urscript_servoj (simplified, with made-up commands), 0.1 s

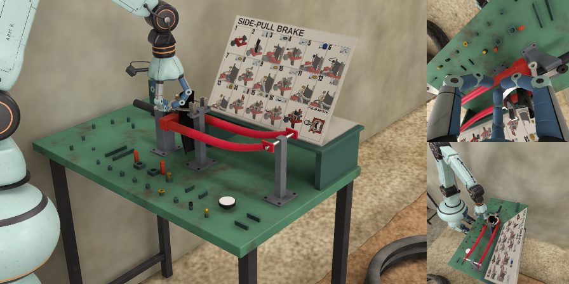R joints 34 10 110 6 52 -48, 348 -236 195, 0 -1 -100, 98 18 0, 15, tips 0 -16 133, 11 7 132, -14 8 133. Torso joints 245. Base. Camera -912 -1121 826, 78 46 -43, 50 -87 -3
servoj([0.5894, 0.1814, 1.9250, 0.1068, 0.8992, -0.8337])
rq_move(229)
set_thumb([0.000, -0.016, 0.133])
set_index([0.011, 0.007, 0.132])
set_middle([-0.014, 0.008, 0.133])
set_torso([0.245])
set_base([0.000, 0.000, 0.0000])

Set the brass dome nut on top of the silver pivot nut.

servoj([0.6869, 0.1905, 1.9802, 0.1283, 0.8460, -0.8668])
rq_move(226)
set_index([0.013, 0.007, 0.132])
